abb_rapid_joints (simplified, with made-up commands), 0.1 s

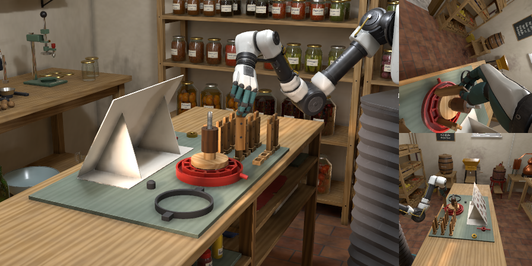R joints 36 18 106 47 -103 -50, 547 -246 217, 28 -11 -95, 43 90 2, 5, tips 15 36 124, 24 56 126, 6 57 125, -10 43 57, -22 42 52. Torso joints 415. Base. Camera 1571 1017 639, -54 -79 -29, -82 57 0
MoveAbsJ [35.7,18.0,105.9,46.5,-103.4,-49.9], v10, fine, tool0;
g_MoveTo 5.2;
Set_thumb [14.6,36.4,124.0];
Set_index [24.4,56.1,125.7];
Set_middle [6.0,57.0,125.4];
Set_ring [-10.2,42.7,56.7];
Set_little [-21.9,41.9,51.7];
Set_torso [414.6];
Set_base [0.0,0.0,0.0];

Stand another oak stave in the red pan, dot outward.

MoveAbsJ [40.9,7.7,98.2,27.0,-99.9,-46.1], v800, fine, tool0;
g_MoveTo 0.0;
Set_thumb [16.5,45.0,121.3];
Set_index [23.1,51.0,124.5];
Set_middle [5.7,52.8,123.4];
Set_ring [-10.3,42.9,56.3];
Set_little [-21.5,41.9,51.7];
Set_base [-0.1,0.0,0.0];
